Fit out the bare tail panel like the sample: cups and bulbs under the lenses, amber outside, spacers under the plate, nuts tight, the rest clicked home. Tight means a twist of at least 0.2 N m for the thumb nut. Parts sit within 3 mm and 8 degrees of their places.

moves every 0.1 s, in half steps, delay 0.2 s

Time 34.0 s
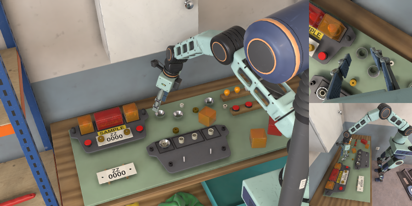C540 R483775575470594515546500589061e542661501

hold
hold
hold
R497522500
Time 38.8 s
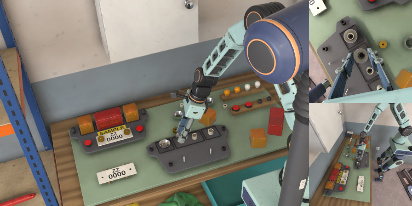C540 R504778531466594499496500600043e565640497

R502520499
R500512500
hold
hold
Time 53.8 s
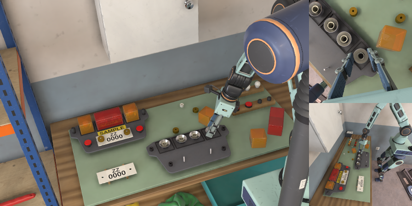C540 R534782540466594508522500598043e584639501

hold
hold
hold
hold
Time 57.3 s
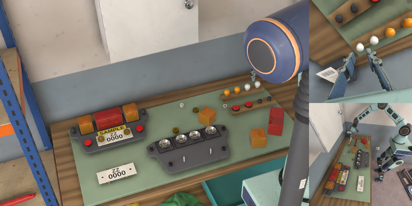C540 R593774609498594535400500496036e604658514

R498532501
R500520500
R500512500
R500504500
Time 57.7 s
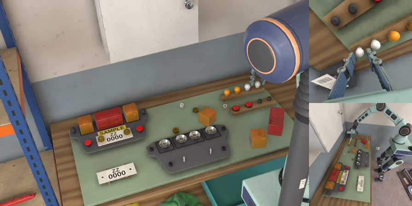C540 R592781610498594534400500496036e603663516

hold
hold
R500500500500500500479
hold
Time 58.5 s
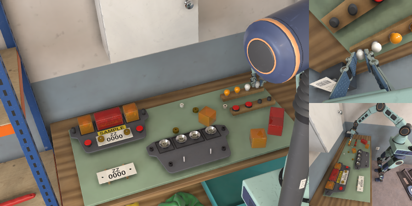C540 R592782610498594535400500496024e603663517

hold
hold
R500480500
R500454500
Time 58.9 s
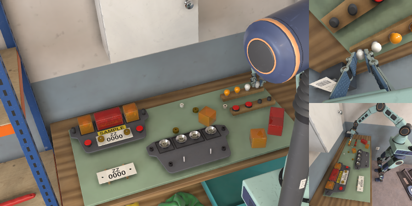C540 R592782610498594534400500496023e603663517

R495428494500504500500
R486420483497508500500
R466422466499510498500
R448436449500512500500
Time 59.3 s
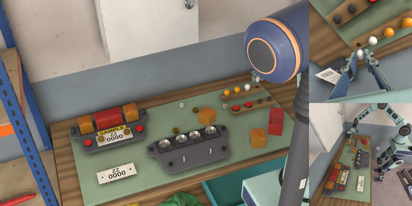C540 R591769608499594535400500499023e601654512

R434458438500514500500
R427478431498514501500
R424492428498514501500
R424498428497512500500
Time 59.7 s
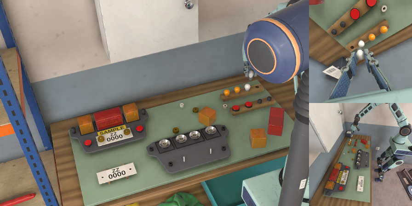C540 R575759593503594535400500510023e590640502

R424500428499512498500
R424500428500514500500e442476460
R424500428500514500500e446478459
R423500426498512501500e443482459
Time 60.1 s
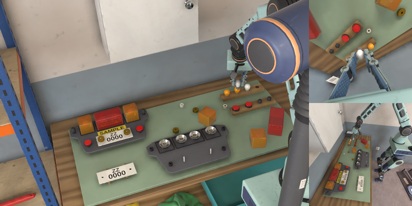C540 R559758577507594534402500520023e576633493

R423500426498512501500e442484457
R423500426498514501500e445488458
R424500428500514500500e448492458
R426500429500512500500
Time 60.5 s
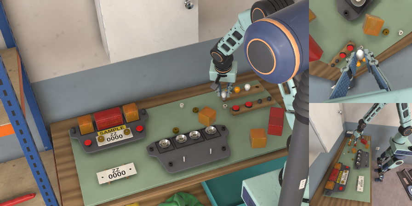C540 R545758562509594533404500528023e563629484

R424502428499512498500
R424504428498514501500
R427514428498514501500
R430526431500512500500
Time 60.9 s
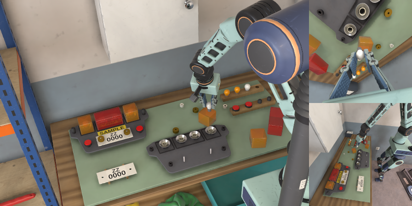C540 R527759544513594532408500539023e553628474

R444542448500510500500
R461552465498508501500
R482544482498506501500
R492530494
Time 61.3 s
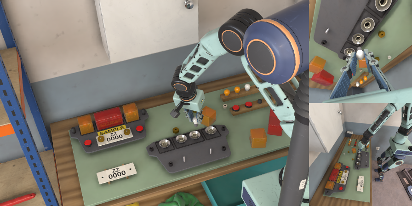C540 R517767534516594531411500545023e542633471

R499518498
R500508500
hold
R500500500
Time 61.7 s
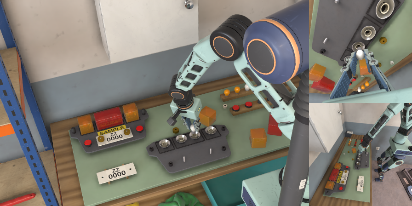C540 R516772533516594530411500546023e539636471

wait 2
R503504500503500500500
R506510500504500502500
R504512502504500502500
R501514502
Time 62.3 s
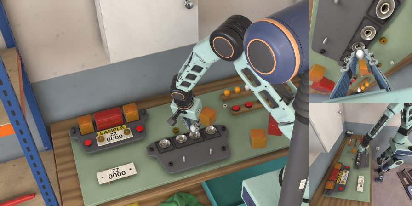C540 R516773534515594532411499546023e538636471

R500518500
R500520500
R500520500
R500522500
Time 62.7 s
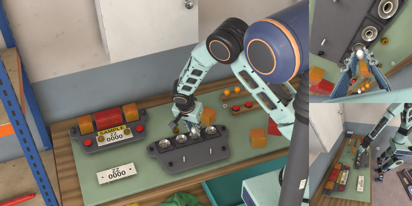C540 R517776534515593533411498546023e535638471

R500520500
R499526498500500500500
R499528498
hold
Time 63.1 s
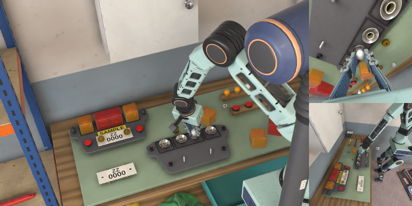C540 R517778534515593534411497546023e533640470

hold
R498512501
R498498501
R500496500
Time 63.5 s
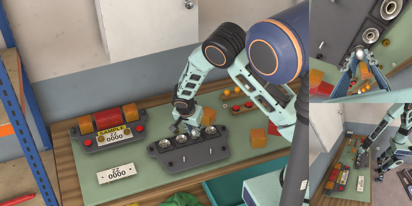C540 R517778534515593534412497547023e533640470

hold
hold
R497496500500500500514
hold
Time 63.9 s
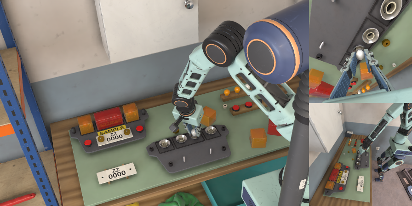C540 R517778534515593533411498546023e534639471

hold
hold
hold
hold
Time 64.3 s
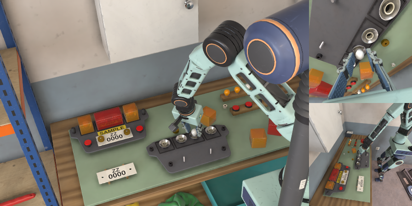C540 R516777534515593533411497546037e534639470

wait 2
R502478499
R504456502
R514448517500496500500
R529452536499492498500
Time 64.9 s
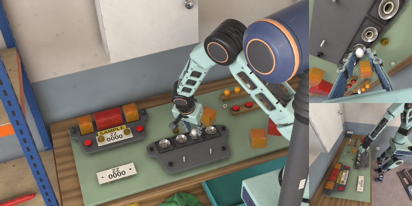C540 R517773534515593533411497546037e537636469

R545468561499488498500
R559484578499484498500e553492549
R566496583499482498500
R569500586499480498500
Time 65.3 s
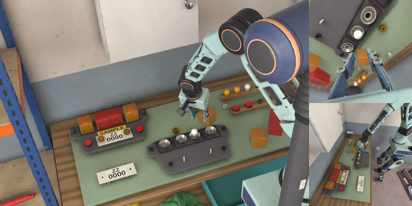C540 R528765548512593534407499536037e547632476

R565502584500480500500
R566502586500482500500
R569502586500482500500
R568502584499482498500
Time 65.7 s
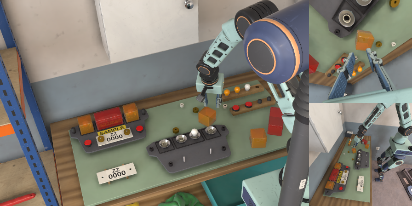C540 R542766567507594534403499523037e560634488

R566502586499482498500
R565502584500482500500
R566504583500480500500
R565508581500480500500
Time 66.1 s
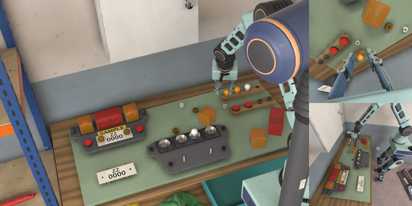C540 R554766584503594534401500511037e575640500

R558516574502484499500
R549522560502486499500
R527524537500490500500
R514524519
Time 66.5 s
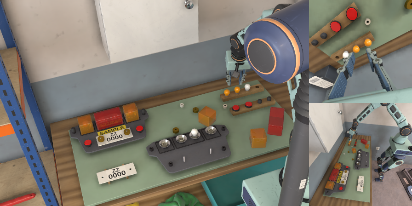C540 R567769600499594534400500498037e588649510

R502516506
R501508502
hold
hold
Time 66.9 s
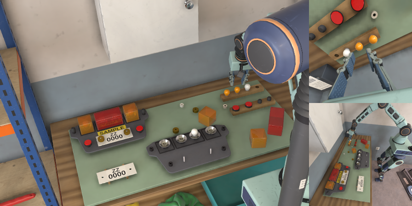C540 R568773602498594534400500496037e590653512

hold
R499518498
R500538497e500520513
R500542497500498500500e500522513
R500532500e497516508
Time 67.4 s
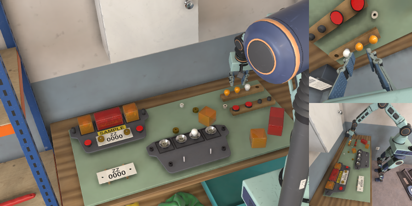C540 R568776602499594534400500496037e590655514

R500520500e498512507
R500512500e498506504
Re498502501
hold
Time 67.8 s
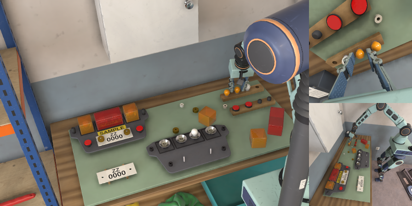C540 R568782602498594534400500495037e589658515

hold
R500500500500500500477
hold
hold
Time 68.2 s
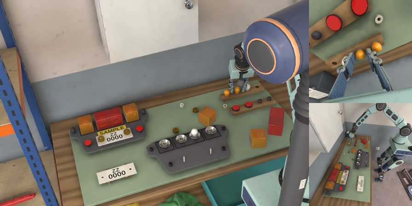C540 R568782602498594534400500496036e589658515

hold
hold
hold
hold
